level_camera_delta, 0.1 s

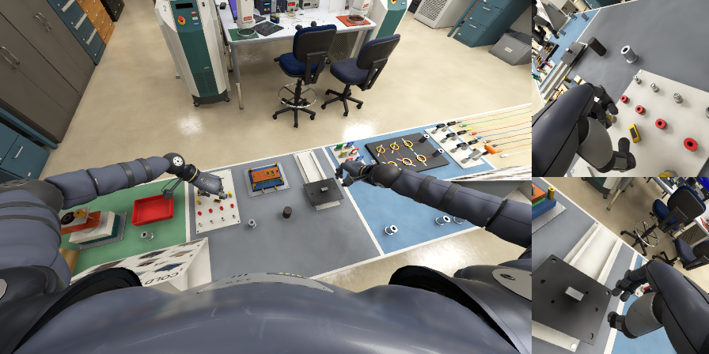R 315 636 372, 0 100 0, -22 0 98, 23, tips 15 28 124, 24 66 126, 6 66 125, -10 40 66, -21 39 59. L -213 682 315, 0 100 0, -98 0 20, 24, tips 16 -20 106, 16 -74 108, 7 -44 74, -10 -41 66, -21 -39 59. Base. Head 0 59. Camera 734, 0 85 52, 100 0 0

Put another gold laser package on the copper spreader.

R500500500500500500499t500500500i500500500m500500500r500500500l500500500 L500513500500501500499t500500500i500500500m500500500r500500500l500500500 B500500500
